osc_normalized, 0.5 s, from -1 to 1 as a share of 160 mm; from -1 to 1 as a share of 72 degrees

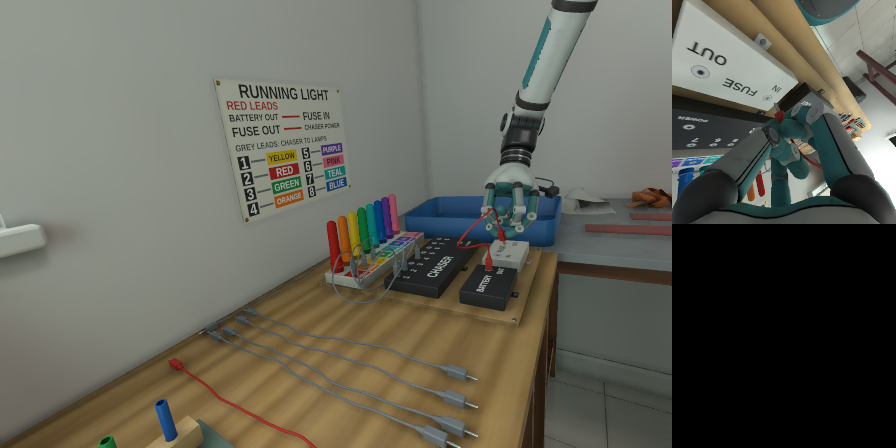R 424 -236 89, 8 51 -86, 20 83 51, 20, tips 0 29 98, 11 -2 143, 11 -8 118, 0 -11 116, -12 -3 144. Base. Camera 308 489 319, 59 -77 -24, -80 -58 -13

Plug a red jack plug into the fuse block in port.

[0.014, -0.014, -0.084, 0.006, -0.032, 0.029, 0.75, 0.000, 0.000, 0.000, 0.000, 0.000, 0.000, 0.000, 0.000, 0.000, 0.000, 0.000, 0.000, 0.000, 0.000, 0.000, 0.000, 0.000, 0.000]
